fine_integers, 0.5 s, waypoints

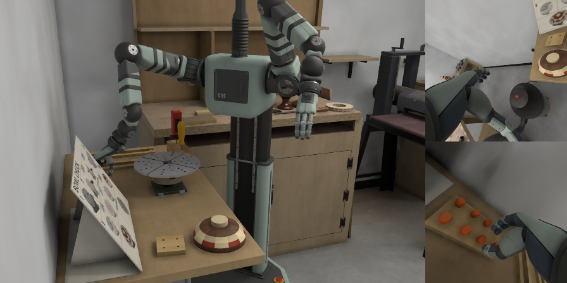R 461 -371 67, -1 0 -100, 44 -90 0, 33, tips 13 17 104, 20 63 105, 5 62 105, -8 34 56. L 416 351 319, -1 1 -100, -98 -18 0, 81, tips 13 31 88, 18 -110 90, 4 -111 90, -11 -111 88. Base. Camera 1505 608 654, -85 -42 -32, -45 89 1
46132,-37078,6677,-30605,-7064,100,3312,1265,1666,10435,1980,6265,10505,536,6212,10522,-848,3374,5565,41589,35129,31865,-24114,20122,131,8060,1278,3123,8849,1814,-11030,8962,366,-11111,9032,-1067,-11071,8818,0,0,0

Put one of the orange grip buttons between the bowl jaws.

46474,-37026,3455,-30560,-7051,-7,3331,1244,1576,10468,1975,6226,10529,536,6178,10447,-877,3374,5588,41589,35135,31864,-24111,20119,134,8060,1284,3135,8844,1805,-11078,8976,370,-11045,9064,-1065,-11087,8807,10,-9,2
